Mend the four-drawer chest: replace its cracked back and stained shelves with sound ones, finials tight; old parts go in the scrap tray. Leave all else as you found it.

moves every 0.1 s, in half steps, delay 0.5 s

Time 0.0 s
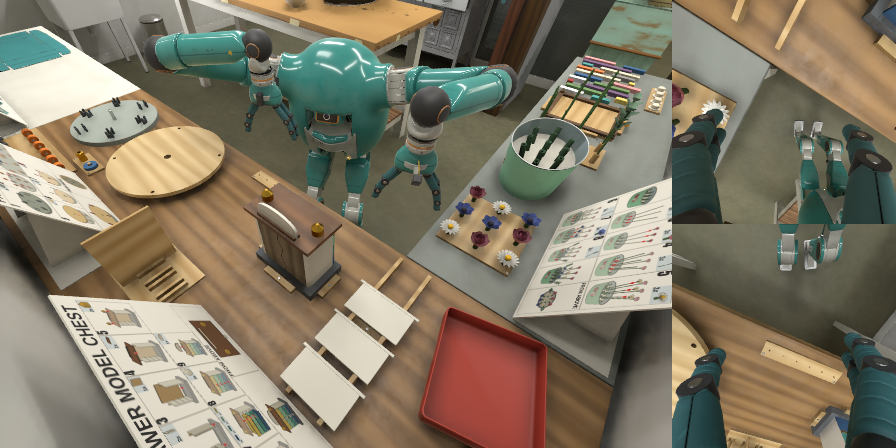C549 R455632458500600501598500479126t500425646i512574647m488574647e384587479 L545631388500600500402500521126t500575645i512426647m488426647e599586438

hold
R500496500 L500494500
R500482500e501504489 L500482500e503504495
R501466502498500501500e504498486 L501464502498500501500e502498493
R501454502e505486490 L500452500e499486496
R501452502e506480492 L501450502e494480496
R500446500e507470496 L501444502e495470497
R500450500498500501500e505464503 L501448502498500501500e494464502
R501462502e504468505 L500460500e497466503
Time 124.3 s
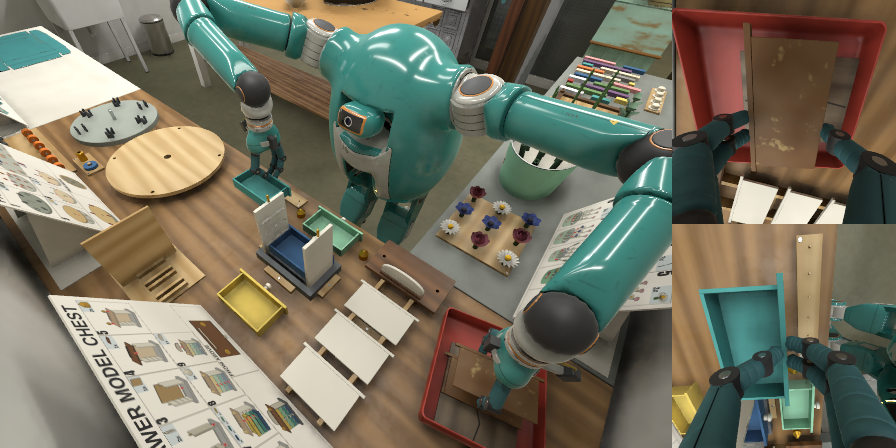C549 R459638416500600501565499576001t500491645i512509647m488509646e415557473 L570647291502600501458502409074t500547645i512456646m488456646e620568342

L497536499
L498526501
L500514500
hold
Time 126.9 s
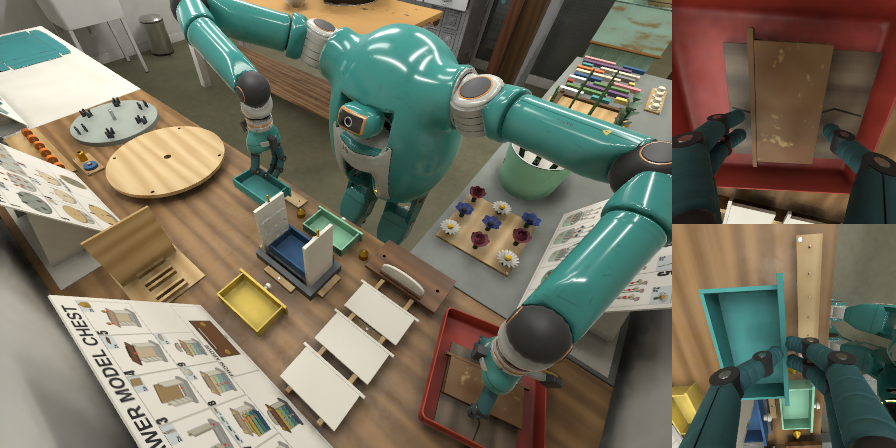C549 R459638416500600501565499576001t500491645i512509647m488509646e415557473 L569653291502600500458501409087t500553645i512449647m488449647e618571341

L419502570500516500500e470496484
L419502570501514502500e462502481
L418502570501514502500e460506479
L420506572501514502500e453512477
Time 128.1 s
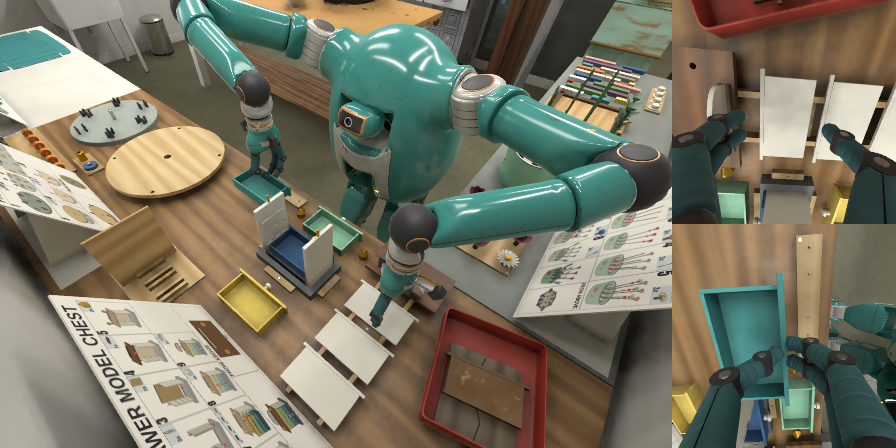C549 R458638416500600501565499576001t500491645i512509647m488509646e415557473 L527648329500600499435499424084t500551645i512450647m488450647e600572333

Rt500514494i500488495m500488494 L500510500501500497500
L497518499503500497500
L497524499503500497500
L497526499503500497500
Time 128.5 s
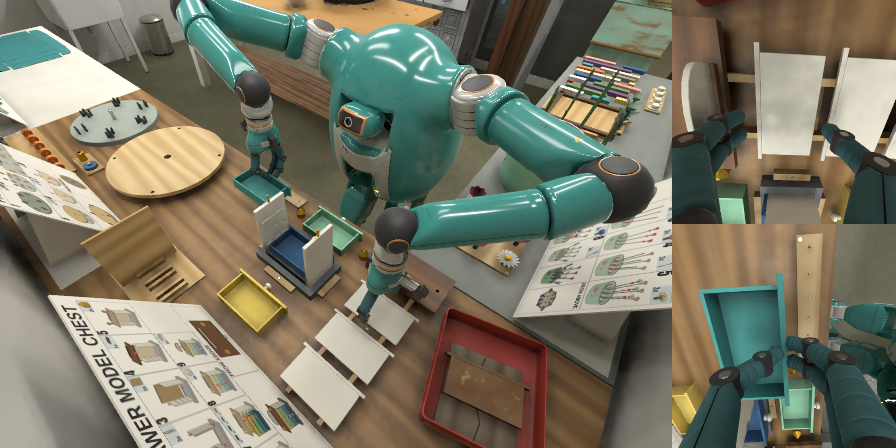C549 R459638416500600501565499576001t500491645i512509647m488509646e415557473 L526652330499600500435499424084t500551645i512450647m488450647e599573333

L498524501
L498518501
L500510500
hold
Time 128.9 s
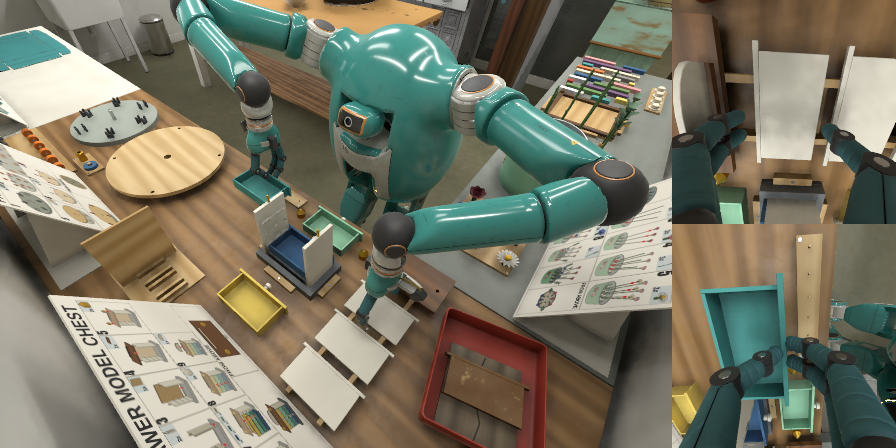C549 R459638416500600501565499576001t500491645i512509647m488509646e415557473 L525656330502600502435502424084t500551645i512450647m488450647e597575332

hold
L500500500t500496500i500504500m500504500
Lm500505500
Lt500496500i500505500m500505500
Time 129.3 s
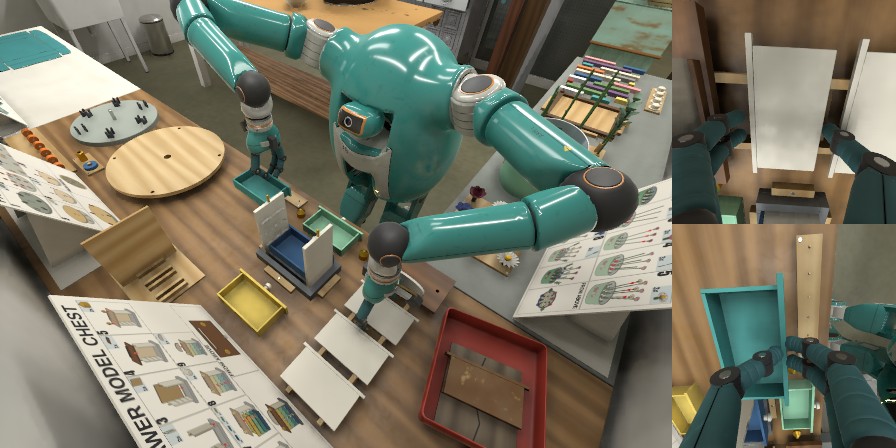C549 R459638416500600501565499576001t500491645i512509647m488509646e415557473 L525659330502600502435503424084t500551645i512450647m488450647e595577331

Lt500497500i500505500m500505500
Lt500502500i500505500m500501500
Lt500499500i500501500m500501500
Lt500494500i500503500m500504500
Lt500488500i500506500m500508500
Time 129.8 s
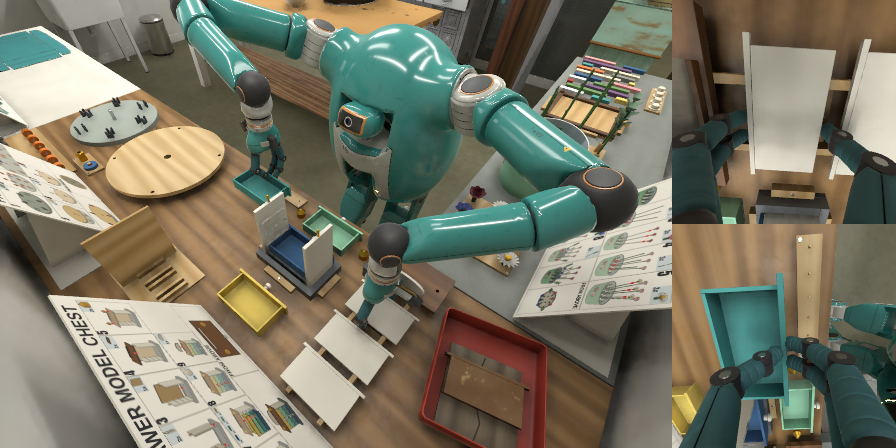C549 R459638416500600501565499576001t500491645i512509647m488509646e415557473 L525659330502600502435503424077t500548645i512454647m488454647e595577331

Li500507500m500508500
Lt500488499i500510499m500510499
Lm500511499
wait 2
L500484500
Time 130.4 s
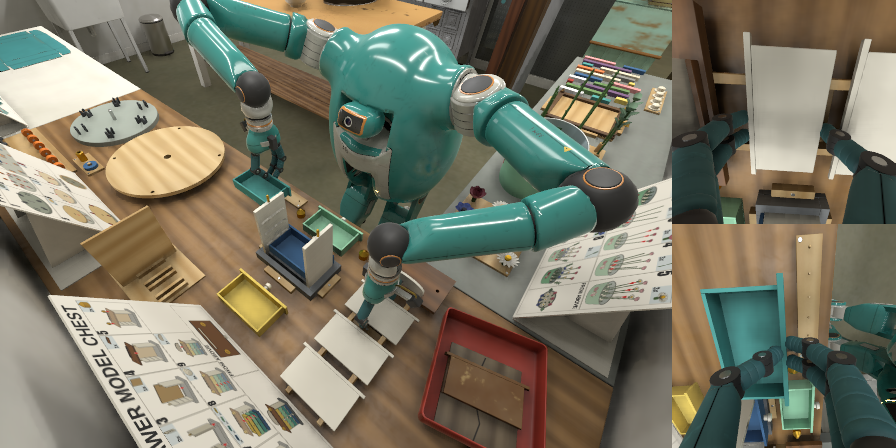C549 R459638416500600501565499576001t500491645i512509647m488509646e415557473 L525659330502600502435503424074t500547645i512456647m488456647e595577331

L500464500
L501440502
L502424508
L512424530
L519440559499500503500
L522462583497500503500e525472513
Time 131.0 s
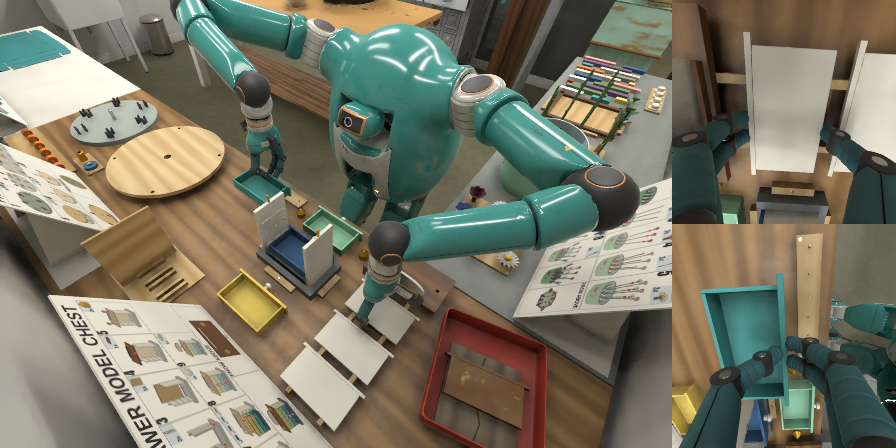C549 R459638416500600501565499576001t500491645i512509647m488509646e415557473 L525655330502600502435503424074t500547645i512456646m488456646e596576332

L518480595e515478508
L500494599498500501500e484492497
L479498597e454498487
L463504594502500499500
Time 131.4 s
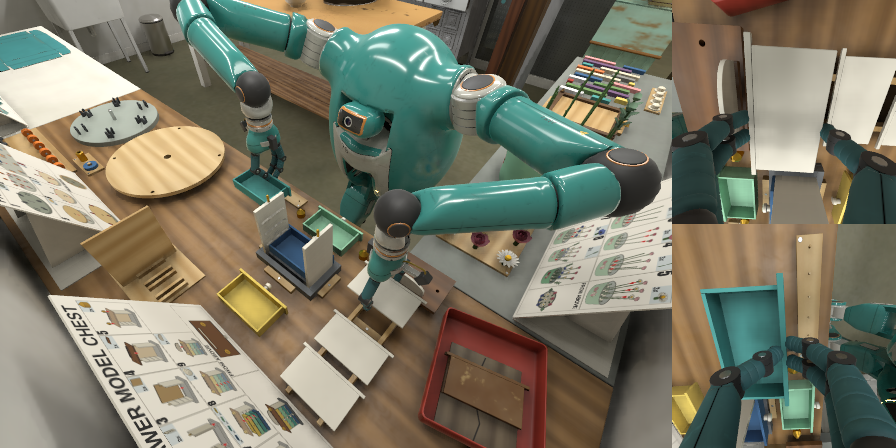C549 R458638416500600501565499576001t500491645i512509647m488509646e415557473 L528641336501600501435502424074t500547645i512456646m488456646e601569334

L450506587
L440512580
L430514571504500499500
L423518567e379516503
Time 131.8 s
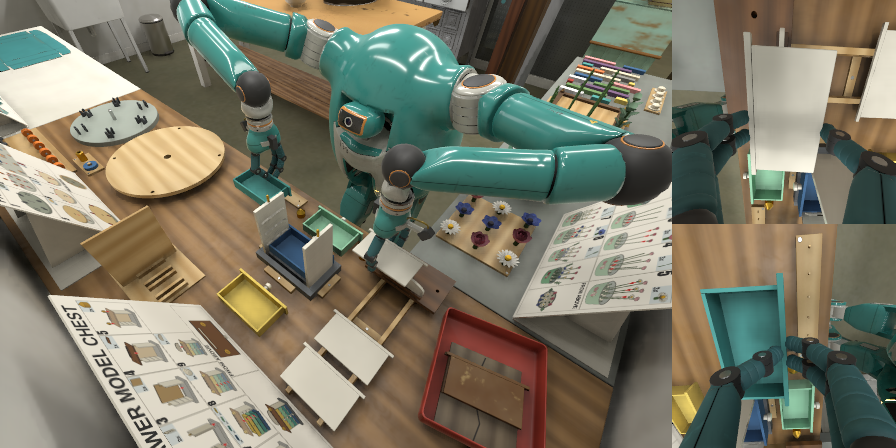C549 R459638416500600501565499576001t500491645i512509647m488509646e415558473 L528638357500600499435499424074t500547645i512456646m488456646e598567334

L423520560502500499500e383514514
L422518546502496499500
Rt500515493m500489495 L424514526502492499500
L444510508502490499500
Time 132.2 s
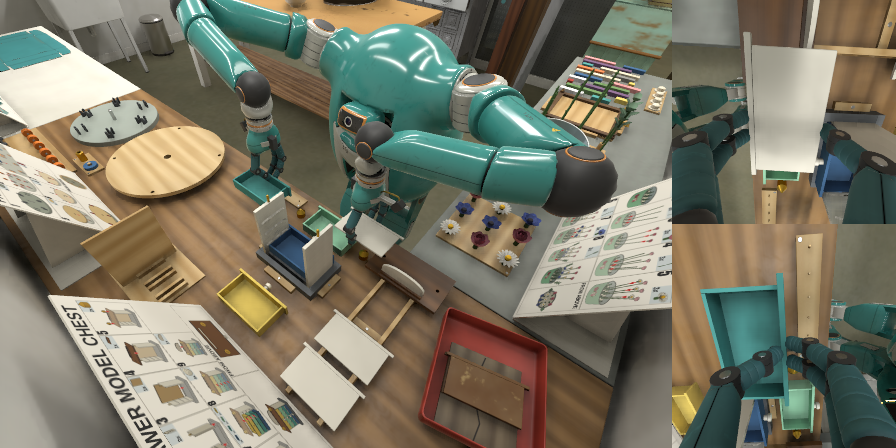C549 R459638416500600501565499576001t500491645i512509647m488509646e415557472 L516640375501600500435501424074t500547645i512456646m488456646e575570331

L465506494500492500500
L483502493501494502500
hold
hold
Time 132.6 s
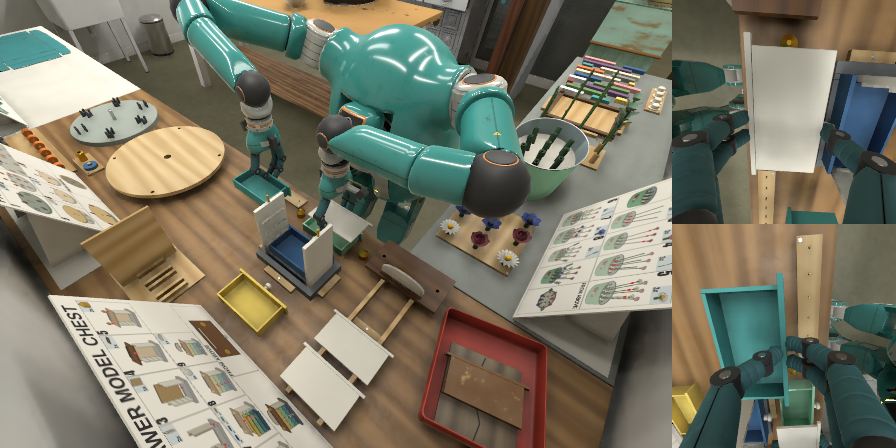C549 R458638416500600501565499576001t500491645i512509647m488509646e415557473 L499644385502600502437503422074t500547645i512456646m488456646e553573334

hold
L493500490
L486500481498500501500
L485502480
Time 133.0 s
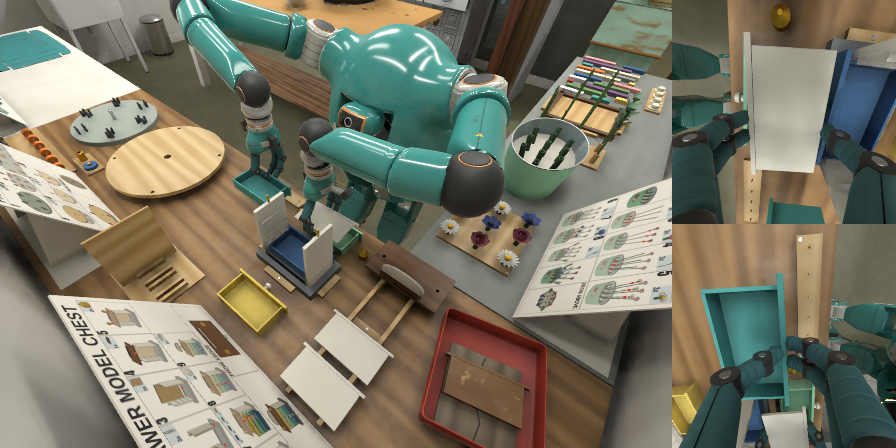C549 R459638416500600501565499576001t500491645i512509647m488509646e415557473 L494645384502600502441503419074t500547645i512456646m488456646e550574335

L484502484
L486500490500502500500
L487500492500506500500
L490500488500508500500
